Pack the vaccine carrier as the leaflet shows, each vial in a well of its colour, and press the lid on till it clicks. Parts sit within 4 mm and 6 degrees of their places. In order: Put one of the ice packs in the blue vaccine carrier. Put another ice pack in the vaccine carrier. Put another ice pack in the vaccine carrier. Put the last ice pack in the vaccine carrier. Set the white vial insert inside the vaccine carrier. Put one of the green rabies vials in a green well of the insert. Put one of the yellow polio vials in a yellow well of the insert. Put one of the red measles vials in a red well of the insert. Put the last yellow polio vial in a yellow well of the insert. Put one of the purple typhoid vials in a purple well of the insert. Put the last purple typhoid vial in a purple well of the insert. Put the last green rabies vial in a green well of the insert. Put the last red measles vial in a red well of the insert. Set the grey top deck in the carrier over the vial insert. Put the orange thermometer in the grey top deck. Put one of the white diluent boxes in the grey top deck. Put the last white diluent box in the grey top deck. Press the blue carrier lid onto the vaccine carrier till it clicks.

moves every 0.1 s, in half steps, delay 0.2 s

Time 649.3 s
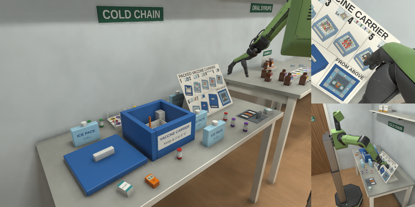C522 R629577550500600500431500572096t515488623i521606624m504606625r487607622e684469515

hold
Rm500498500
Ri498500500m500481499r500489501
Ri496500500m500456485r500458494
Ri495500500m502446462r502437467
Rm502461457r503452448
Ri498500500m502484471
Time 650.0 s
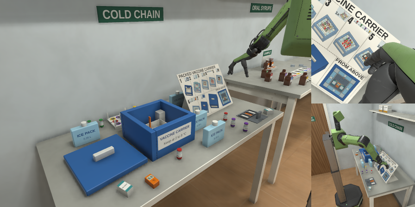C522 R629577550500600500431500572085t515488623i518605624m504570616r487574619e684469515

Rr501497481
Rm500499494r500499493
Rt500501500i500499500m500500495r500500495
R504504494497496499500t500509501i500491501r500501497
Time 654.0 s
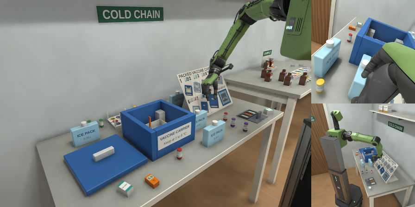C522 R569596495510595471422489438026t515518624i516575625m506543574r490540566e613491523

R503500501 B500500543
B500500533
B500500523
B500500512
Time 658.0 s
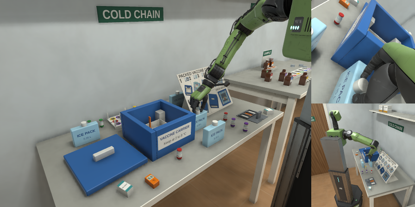C522 R553607481493599509415499447015t515526624i516569625m506543574r490540566e616505518

Rt500505500i499496500
Rt500504500i500498500
Rt501503499i501496499
Rt501511497i502489497m500500497r500500498
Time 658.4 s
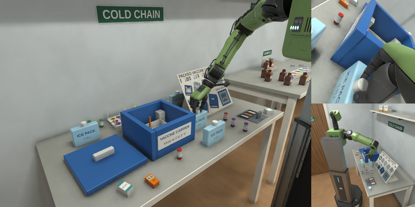C522 R553607481493599509415499447011t515528625i515567626m506543574r490540566e616505518

R500500500t502518494i503482494r500500497
R497492497503500497500t502519494i503481494m500500497r500500497
R493484494506500493500i502480494m500500497r500500497
R490478493508510490500m500500497r500500497
R492474497512524488500t502519494m500500497r500500497
R495472502513542490500m500500497r500500497
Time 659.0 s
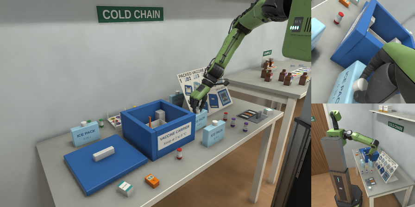C522 R552606481496599512415503448009t515530624i515565625m506544570r490540562e611501519

R497470508508556494500
R493466510504566500500i503482493m500500497r500501497
R490460511501570506500
R484452509501566513500m500500497
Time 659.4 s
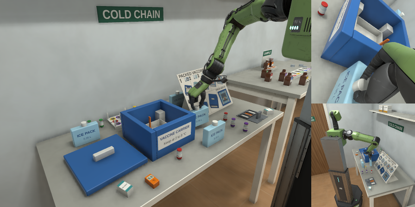C522 R551600482508598518403512479009t515530624i515564625m506544566r490540559e604497519

R484446507503558516500i503482494m500501498r500501499
R484440509506550519500
R483436512510544522500e478486499
R480428513514536522500e459474497
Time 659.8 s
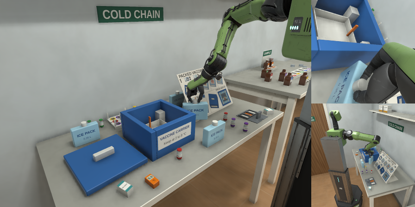C522 R548590484506599516403502523009t516530624i515564625m506544563r490542556e599494519

R477424512517526523500
R464424503515512519500e484490498
R452432491512496517500e493496499
R440442468509472509500e477482497
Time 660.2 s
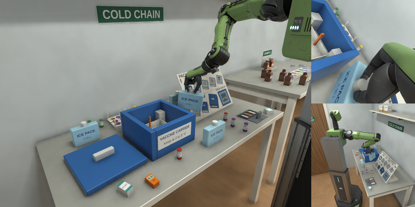C522 R543576487495597525412484544010t516530624i515564625m506545563r490542556e594491519

R431454443506450504500e457460493
R436466415500434496500t500520494r500501499
R448476394492428493500
R471486392486434489500
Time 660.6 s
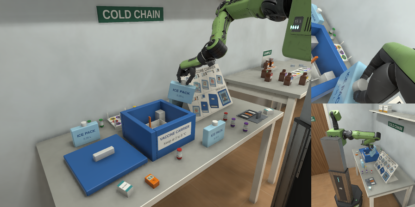C522 R530565479483595527405477522010t515530624i515564625m506545563r490542556e586483517

R492494409484448488500
R503500444495458489500
R503504477511466491500
R500512500519474494500
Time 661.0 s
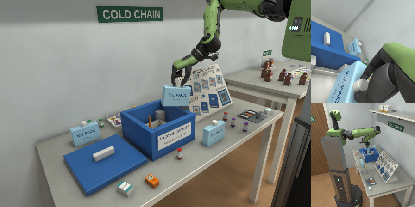C522 R524563458483598511403485481009t514530624i515565625m506545563r490543555e575472512

R499516507517482494500
R501512506510490498500t503519494
hold
R504498498500500500500
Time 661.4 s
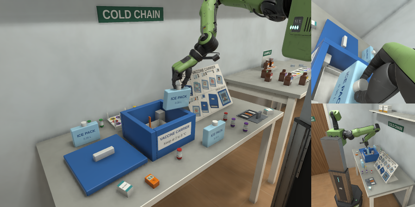C522 R524566459485597520407493464009t514530624i515565625m506545563r490543555e571468509

hold
hold
hold
hold
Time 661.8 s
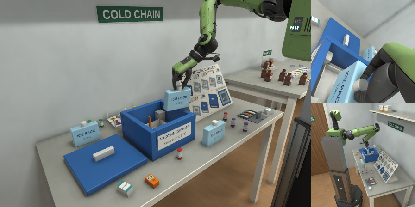C522 R525566459485597520407493463010t515530624i515565625m506545563r490543555e570468509

B500500505
B500500519
R499498498 B500500538
B500500551
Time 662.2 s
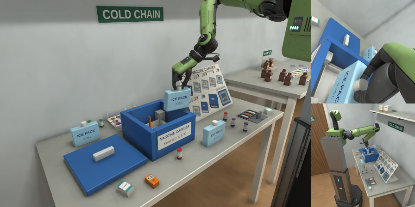C522 R524566458485597520408493462010t515530624i515565625m506545563r490543555e568468508

B500500552
B500500542
B500500523
hold
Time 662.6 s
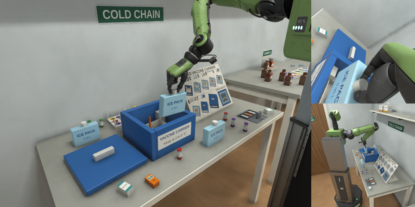C522 R516566442482597518414493450010t515530624i515565625m506545563r490543555e553468498

hold
R503498501
hold
hold
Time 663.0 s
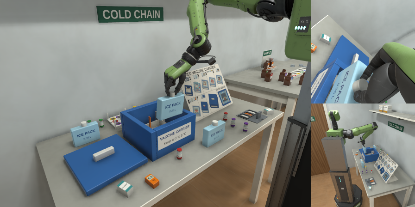C522 R516566440482597517415493448010t515530624i515565625m506545563r490543555e552468497

hold
hold
R496506506499500498500
R492516512498502496500
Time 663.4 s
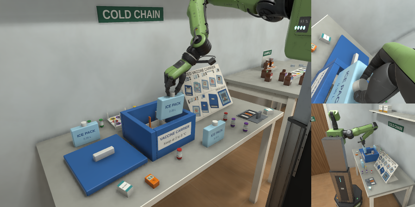C522 R516566440482597518415493448010t515530624i515565625m506545563r490543555e552468497

R487526515496502491500
R487530510492500488500
R490524507492498486500
R494516501492500488500
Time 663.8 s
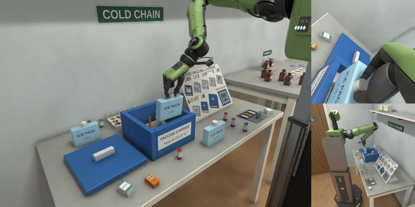C522 R514570442486598515414496449010t515530624i515565625m506545563r490543555e552469497

R499508498
R501504497499500498500
hold
hold
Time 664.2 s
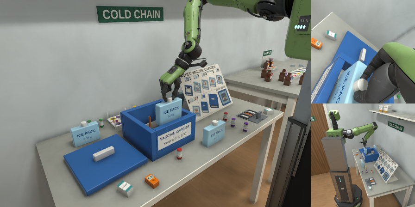C522 R513574443493599511414499449010t515530624i515565625m506545563r490543555e550469496

hold
R501506497e499508498
R501520497e499522498
R499536498e497534497
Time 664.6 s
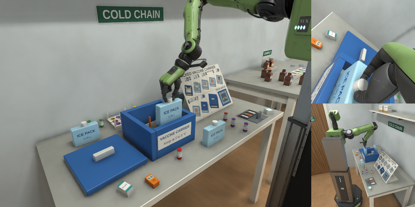C522 R513574443493599511414499448010t515530624i515565625m506545563r490543555e550469496

R499548498e495540494
R499556498e492544493
R500554496e496544495
R500550496e497544497
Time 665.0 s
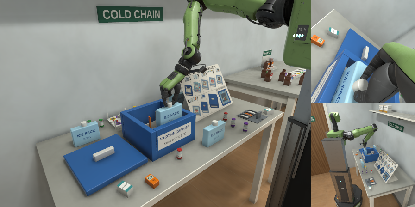C522 R513580443493599511414500448010t515530624i515565625m506545563r490543555e550475495

R500550496e497544497
R500548496e499544498
R500548496e499544498
R500544496e501546502
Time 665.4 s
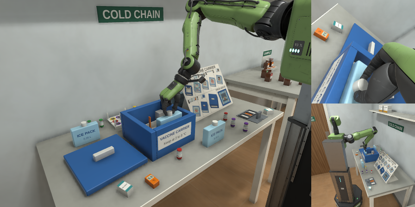C522 R513592443494599511414501448010t515530624i515565625m506545563r490543555e549488495

R500534496e504544505
R500518496e503526503
Re500508500
hold
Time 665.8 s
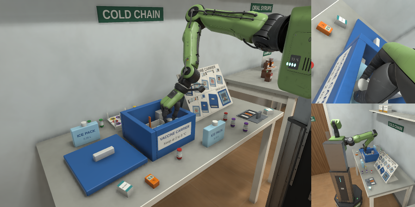C522 R513601443493599511414499448010t515530624i515565625m506545563r490543555e550496495

hold
hold
R500502500t501513496i502488497
Rt500503499i500497499
